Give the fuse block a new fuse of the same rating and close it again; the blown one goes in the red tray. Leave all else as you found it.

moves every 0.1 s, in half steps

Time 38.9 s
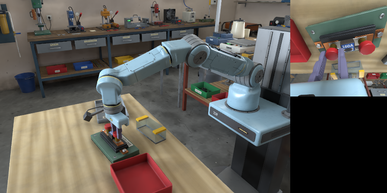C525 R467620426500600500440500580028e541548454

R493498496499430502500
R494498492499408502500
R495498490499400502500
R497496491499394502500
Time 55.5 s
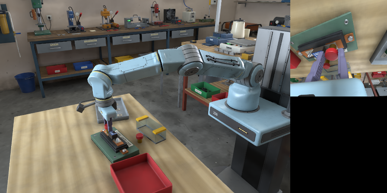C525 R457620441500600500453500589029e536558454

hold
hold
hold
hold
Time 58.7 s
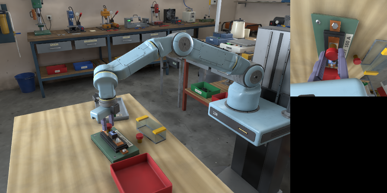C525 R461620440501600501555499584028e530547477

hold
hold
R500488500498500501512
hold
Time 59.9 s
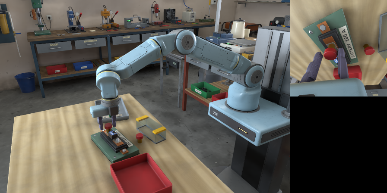C525 R463620439500600500594500533040e533544474

R503500484501604498500
R499500483502606501500
R495502482502608501500
R492502483501608498500
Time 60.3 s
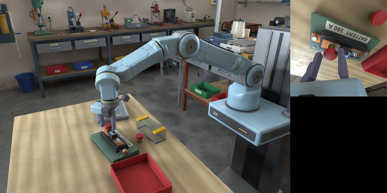C525 R463620435500600500589500454040e535546468

R487500486501608498500
R484500489500612500500
R484500491500610500500
R484500497501608498500
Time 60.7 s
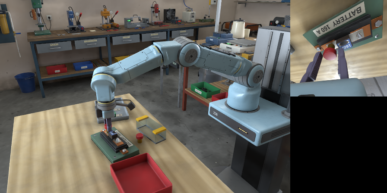C525 R460620433500600500537500407040e534552463

R482500499501610498500
R482502503500610500500
R483500508500608500500
R485500510500608500500
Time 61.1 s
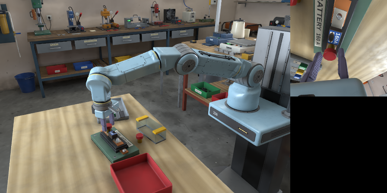C525 R456620433500600500447500415040e532559461

R487502515501610498500
R491500516501608498500
R493500517500608500500
R497500516500606500500
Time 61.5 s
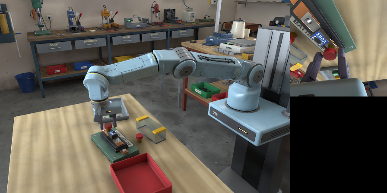C525 R454620437500600500402500481040e532562461

R501500517500604500500
R503500518501604498500
R508500515501604498500
R511500514500606500500
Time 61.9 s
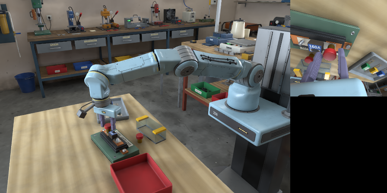C525 R455620440501600500418500557040e533559459

R512500508500588500500
R511500499500556500460
R507500498500528500500
R504498499500510500500
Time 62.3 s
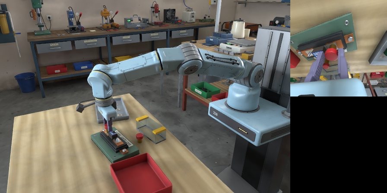C525 R457620441500600500453500588029e536557455

R502500501
hold
hold
R499500502
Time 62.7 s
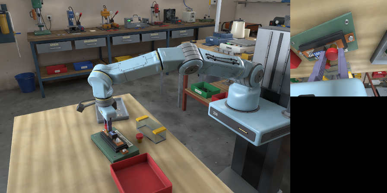C525 R457620441500600500454500589028e536556455

R498500499500474500500
R495500496500440500500
R493498494500412500500
R492498491499398502500
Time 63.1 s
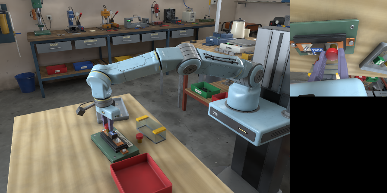C525 R456620440500600500423500564028e535557457

R495498490499394502500
R497498489499394502500
R499496489499394502500
R501496490499394502500
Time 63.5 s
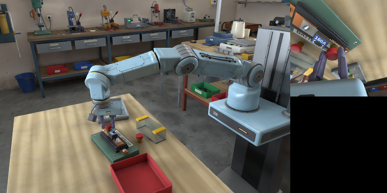C525 R455620437501600500401501489028e533559460

R503496488499394502500
R507496492499392502500
R509496492499390504500
R510494495499388504500
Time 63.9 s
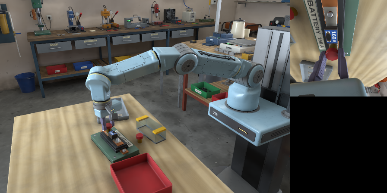C525 R457620435501600501440501420028e533557461

R511494497498388501500
R511494499498390501500e507474506
R512494501498388501500
R512494503498390501500
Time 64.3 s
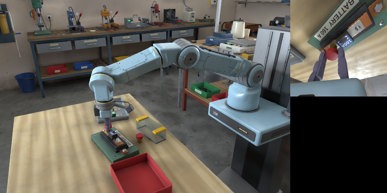C525 R459620434500600501519501402028e534552463

R510492507498388501500
R508492509498390501500
R505492510498390501500
R505492512498390499500
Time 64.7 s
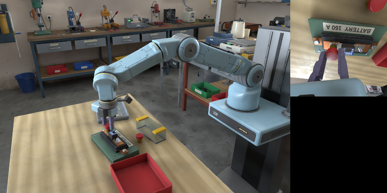C525 R462620436500600501586500449028e534547467

R503492511498390499500
R499490512498394499500
R497490512498398499500
R495490511498398499500
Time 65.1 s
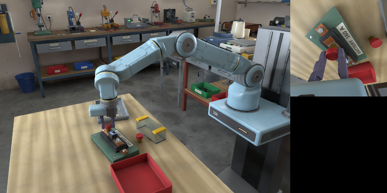C525 R462620439500600501596500528028e532546473

R493490508498402499500
R491490508498410501500
R492488506498424501500
R495488503498458501500
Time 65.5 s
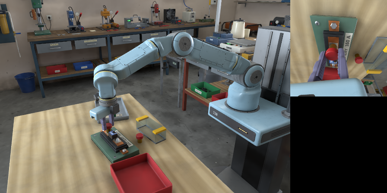C525 R460620440500600501558499581028e530547477

hold
hold
R500488500499500502512
hold
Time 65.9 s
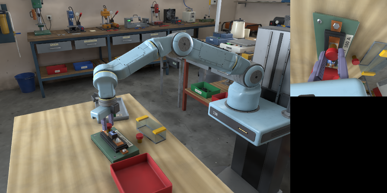C525 R460620441501600501553499585028e530547477

hold
R501506498
R501506498498502499500
R507510498499526498500
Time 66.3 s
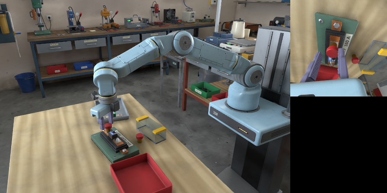C525 R460618441499600500553500585040e531546478

R513514500501558498500
R514510496500582500500
R511502491500598500500
R506500485501602498500
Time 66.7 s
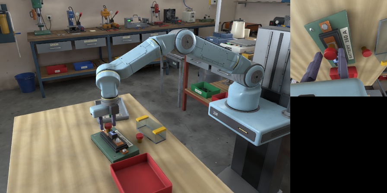C525 R463620440500600500591500542040e533544475

R503502482501604498500
R501502484500606500500
R499500483502606501500
R494500484502608499500
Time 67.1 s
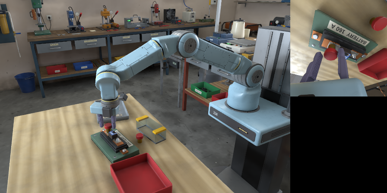C525 R463620437500600500597500474040e534545469

R490500485501610498500
R487502488500608500500
R484500491500610500500
R483500495501608498500
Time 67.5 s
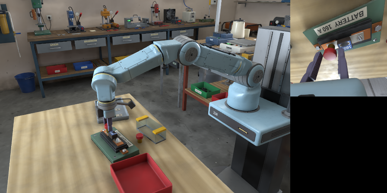C525 R460620433500600500536500407040e534551463

R482502499501608498500
R483502501500610500500
R484500506500610500500
R485500508501610498500
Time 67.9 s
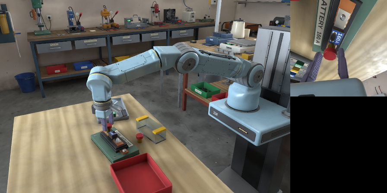C525 R456620433500600500455500411040e533558461

R486500511501606498500
R487500515500610500500
R491500516500606500500
R497502518501604498500
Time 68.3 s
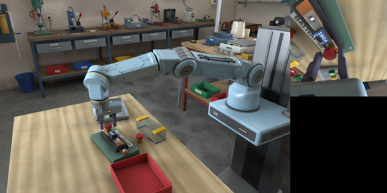C525 R454620436500600500404500472040e532561461

R499500516501604498500
R503498518500606500500
R506500516500604500500
R510500515500606500500
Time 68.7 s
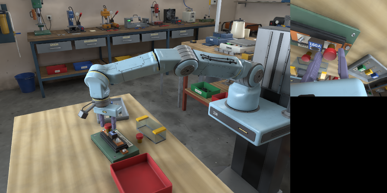C525 R454620440500600500413500548040e533559459

R511500512500600500500
R512500503500572500500
R509500497500540500460
R506500495500518500500
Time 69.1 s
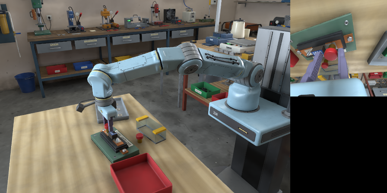C525 R457620441500600500452500588039e536556455

hold
hold
hold
hold
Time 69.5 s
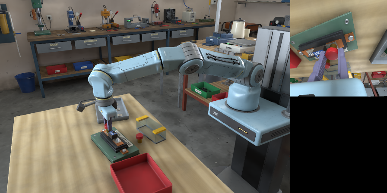C525 R457620441500600500453500588028e537556455

R498500499500490500500
R494500498500458500500
R493500494500426500500
R492500491500406500500
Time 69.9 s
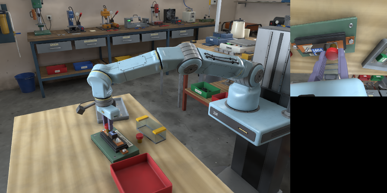C525 R456620440500600500429500570028e535557457

R493500490500396500500
R495498488499394502500
R497498489499396502500
R500498487499396502500
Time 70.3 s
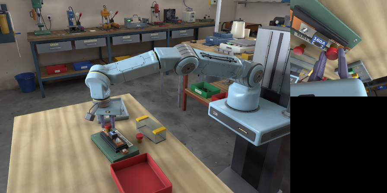C525 R455620437500600500400500499028e533558460

R501498488499394502500
R505496489499394502500
R507496490498390501500
R509496492498390501500
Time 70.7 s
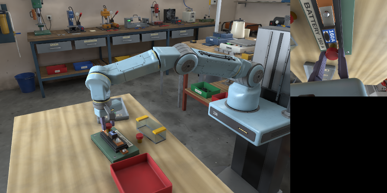C525 R456620435501600501433501426028e533558461

R510496495498392501500
R511496497498392501500
R513494500498388501500
R512494501498390501500
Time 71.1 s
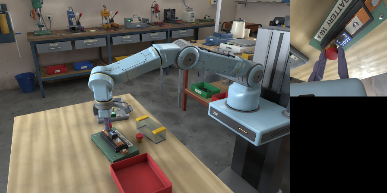C525 R459620434501600501499501400028e533553463

R511494505498390501500
R510494507498390501500
R508494509498390501500
R507492510498390501500
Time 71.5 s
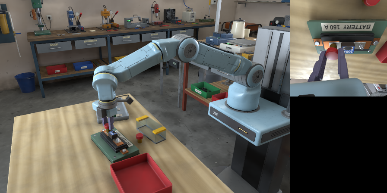C525 R461620435500600501573501432028e534548467

R503492511498394499500
R500492513498394499500
R498492514498394499500
R496492513498396499500
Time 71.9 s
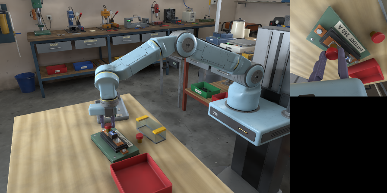C525 R462620438500600501599500516028e532546473

R494490513498398499500
R493490510498404499500
R491490508498414499500
R492490506499438502500
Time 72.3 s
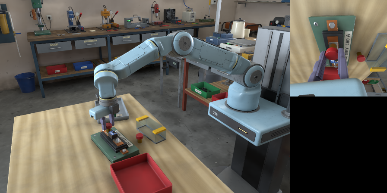C525 R461620440501600500563499578028e530547477

R495490503499472502500
hold
hold
R498490499499502502512
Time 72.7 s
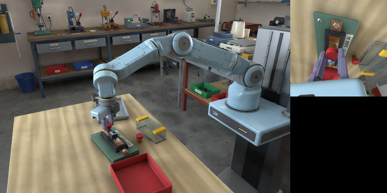C525 R460620441501600501552499585028e530547478

hold
hold
hold
R502502499498510499500
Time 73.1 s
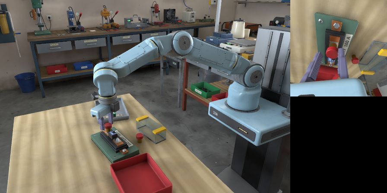C525 R460618441500600501553500585040e530547478

R509506498498538499500
R513510498501568498500
R512508493501588498500
R510502488500598500500
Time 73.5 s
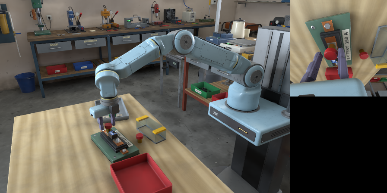C525 R462620440500600500585500553040e532545476

R507500483500602500500
R503500482501606498500
R499502483501606498500
R496500484502606499500
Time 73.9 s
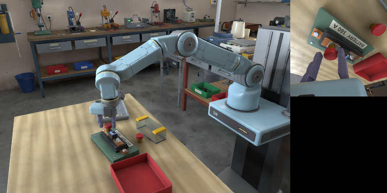C525 R463620436500600500597500477040e534545471

R492500483502606501500
R490500485500608500500
R487500488500612500500
R483500493501610498500
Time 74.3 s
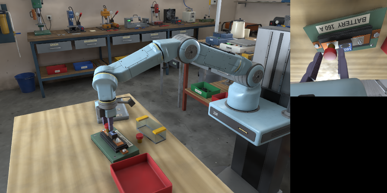C525 R461619433500600500550500413040e534549464

R483502495501608498500
R482502499500608500500
R482500503500608500500
R483500508501610498500
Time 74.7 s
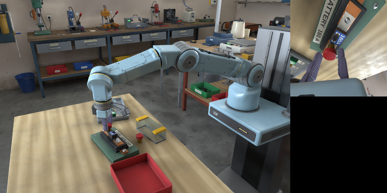C525 R457619433500600500469500405040e533556461

R485502510501610498500
R488500513500610500500
R492500514500606500500
R493500517500608500500
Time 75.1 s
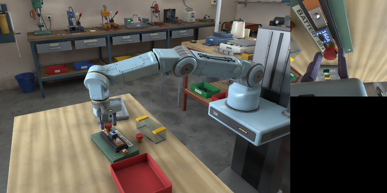C525 R454619436500600500409500458040e532561461

R495502517501606498500
R501500517501606498500
R504500516500604500500
R508500517500604500500
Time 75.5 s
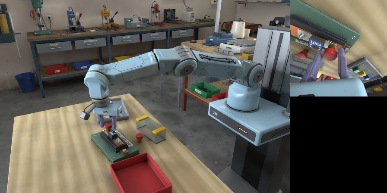C525 R454620439500600500407500536040e533559460

R510500515500608500500
R510498509500590500500
R510498501500562500500
R509500497500534500460
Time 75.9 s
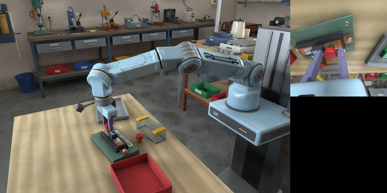C525 R456619441500600500448500586040e536556457

hold
hold
hold
R500500500500500500500
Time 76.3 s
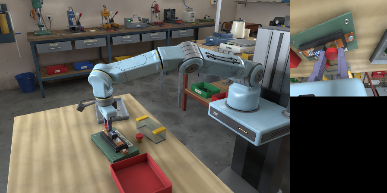C525 R457619441500600500453500588028e536555456

hold
R496500499500482500500
R495500496500448500500
R492500493500418500500
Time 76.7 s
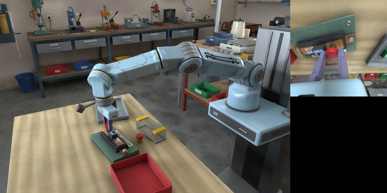C525 R457619440500600500438500579028e536556457

R492498491500400500500
R493498490499394502500
R495498488499392502500
R498498487499394502500
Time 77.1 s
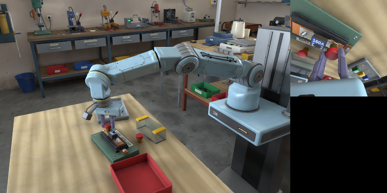C525 R455619438500600500401500513028e533558460

R501496488499394502500
R503496488498394501500
R505496489498392501500
R509496490499390502500
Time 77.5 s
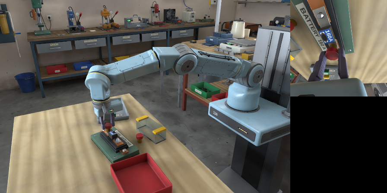C525 R456619435501600500422501437028e532558462

R510496493499388502500
R512494495498388501500
R513494498498390501500
R513494500498390501500
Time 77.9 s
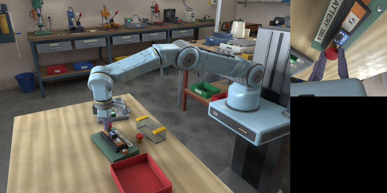C525 R458619434500600501495501400028e533554463

R512494503498390501500
R511494505498388501500
R510492509498390501500
R507492510498392499500
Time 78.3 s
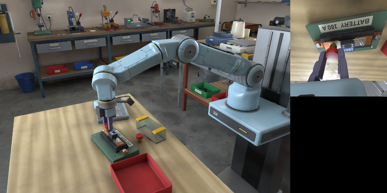C525 R461619435500600501570501429028e534548467

R505492512498390499500
R502492513498396499500
R500492513498396499500
R498490514498396499500
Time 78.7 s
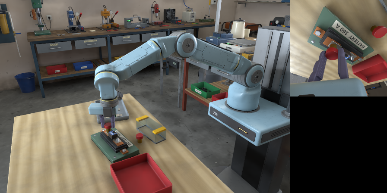C525 R462619438500600501600500503028e533546473

R494490513498398501500
R493490510498402501500
R491490510499406502500
R490490507499416502500
